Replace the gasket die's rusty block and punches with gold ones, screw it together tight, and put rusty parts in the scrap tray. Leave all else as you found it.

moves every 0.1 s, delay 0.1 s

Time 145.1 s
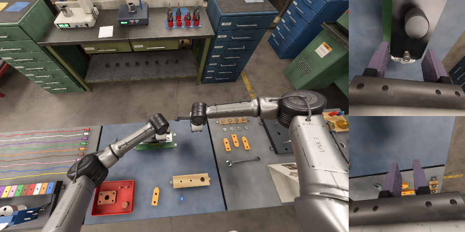C562 R529669321500600500492500600023e600586302 L483682313500600500492500600055e422628260

L500500500500500500460
L500500500500500500463
hold
hold
hold
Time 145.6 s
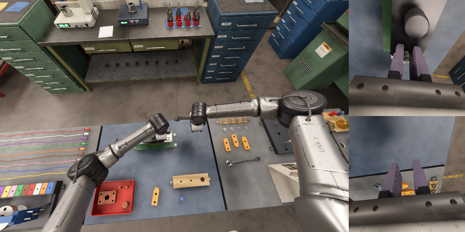C562 R529669321500600500492500600023e600586302 L483682313500600500492500600013e422628260

hold
L500500500500503500500
L500500500500521500500
L500501500500542500500
L500501500500552500500
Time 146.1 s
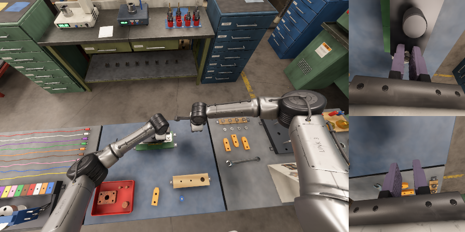C562 R529669321500600500492500600023e600586302 L483682313500600500503500600013e421627261

L500501500500554500500e494483512
L500501500500555500500
L500501500500555500500
L500501500500555500500
L499501500500551500500
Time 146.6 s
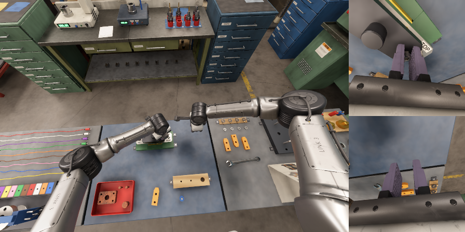C562 R529669321500600500492500600023e600586302 L483682313500600500584500554013e419619266

L499501500500532500500
L499501500500512500500
L499501500500502500500
hold
L499501500500500500510
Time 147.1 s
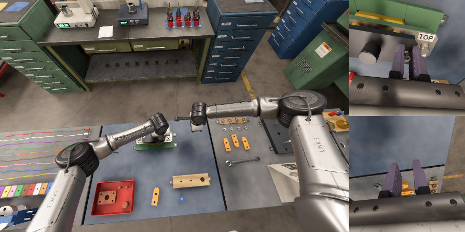C562 R529669321500600500492500600023e600586302 L483682313500600500600500508013e418616268

L499501500500499500507
hold
hold
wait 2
L501500500
L504499500
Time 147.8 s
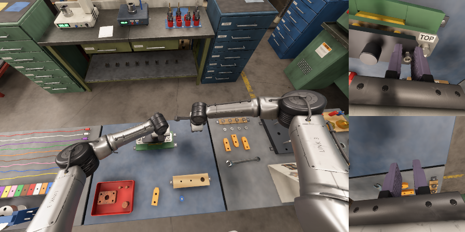C562 R529669321500600500492500600023e600586302 L483682313500600500600500509020e418616268

L507498502
L506498509
L501499515
L495499513
L489499504
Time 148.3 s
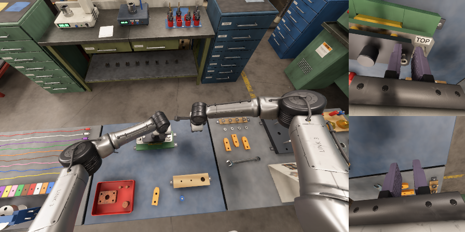C562 R529669321500600500492500600023e600586302 L484682316500600499600500509021e421615270

L489500492
L495500483
L498501478
L499501479
L505501486
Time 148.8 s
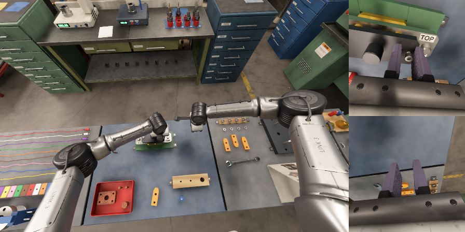C562 R529669321500600500492500600023e600586302 L482681312501600500600499509021e416616267

L511501496
L510501508
L505500517
L502499522
L501499521
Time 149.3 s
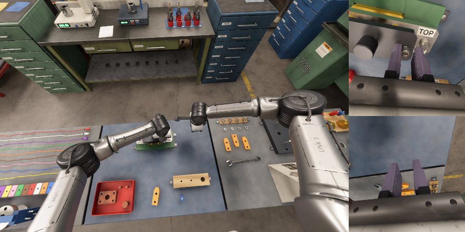C562 R529669321500600500492500600023e600586302 L485682312499600499600501509021e419616268

L494499514
L489499504
L490499492
L496500483
L498501479
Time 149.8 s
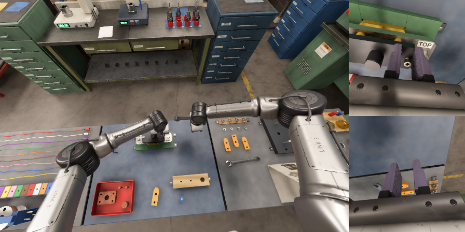C562 R529669321500600500492500600023e600586302 L482682316500600500600500509021e418615269

L499501479
L505501486
L511501496
L510500508
L505500516
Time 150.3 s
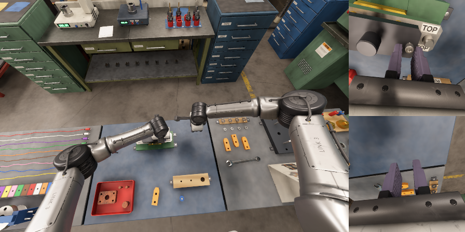C562 R529669321500600500492500600023e600586302 L484682309500600500600500509020e417617267

L501499521
L500499521
L494499514
L489499505e492495500
L490499492
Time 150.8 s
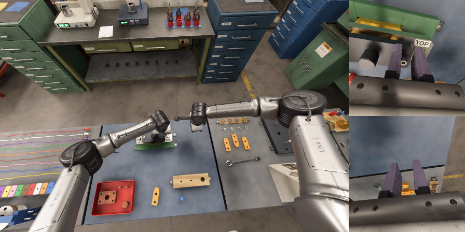C562 R529669321500600500492500600023e600586302 L484682317500600499600500509019e420615269

L496500483
L498501479
L499501479
L505501486
L511501495
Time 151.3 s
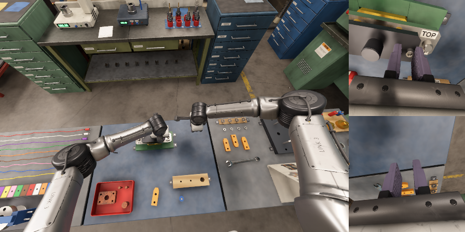C562 R529669321500600500492500600023e599586302 L482682310501600500600499509021e415616267

L510500508
L505500517
L502499522
L501499521
L495499513501501499500
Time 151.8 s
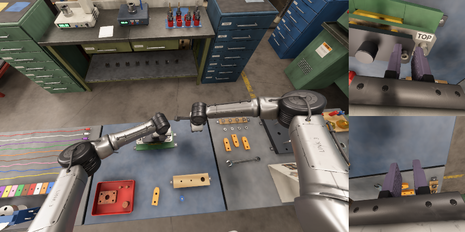C562 R529669321500600500492500600023e600586302 L484682314499600499600501509021e420616269

L489499504
L490500492
L495500484
L498501478
L498501478
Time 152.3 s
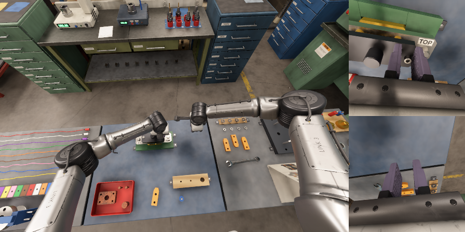C562 R529669321500600500492500600023e599586302 L482682314501600501600499508021e417615268

L498501485
hold
hold
hold
L504501500
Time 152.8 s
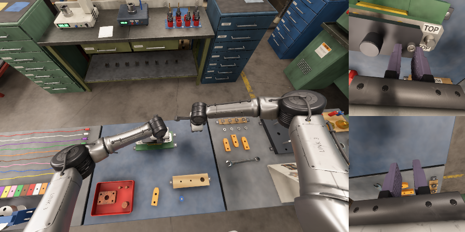C562 R529669321500600500492500600023e599586302 L482682309501600501600499508021e414616266

L511501502
L510501508
L505500516
L502499521
L501499521
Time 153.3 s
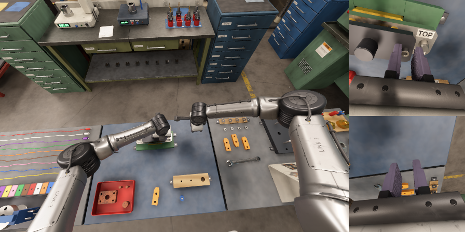C562 R529669320500600500492500600023e600586302 L484682313500600500600501509021e419616268

L495499514
L491499504
L492499492
L497500484
L499501479
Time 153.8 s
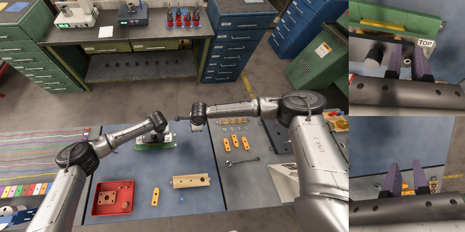C562 R529669321500600500492500600023e600586302 L482682315500600500600500508020e418615269

L501501479
L505501486
L509501496
L508500508
L503500517
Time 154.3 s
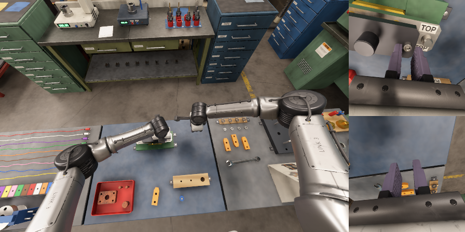C562 R529669321500600500492500600023e600586302 L484682309500600500600500508020e416617267

L500499522
L499499521
L495499513
L491499504
L492500492
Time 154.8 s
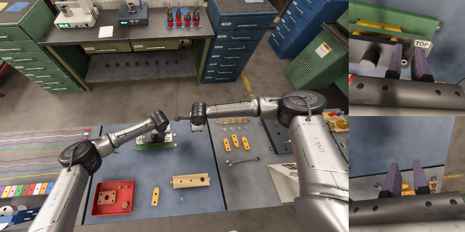C562 R529669321500600500492500600023e600586302 L483682317500600500600500508020e420615269

L497500485
L502501487
L504501494
hold
hold
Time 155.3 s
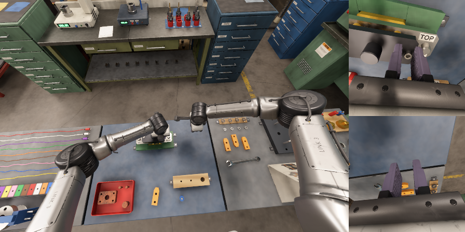C562 R529669321500600500492500600023e600586302 L483682313500600500600500508020e417616268

L500500500
hold
L500498500500500500503
L500489500
L498480500500496500500
